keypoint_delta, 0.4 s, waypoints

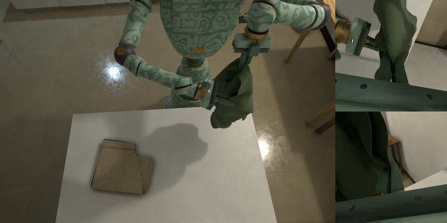R 226 805 440, 94 20 -28, -28 -1 -96, 3. L 246 666 515, -5 98 -18, 100 6 1, 5. Base. Camera 1246, -4 89 45, 100 4 0

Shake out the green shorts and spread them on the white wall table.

R456418497476568511480568520 L508518501495500500505500500 B500500500
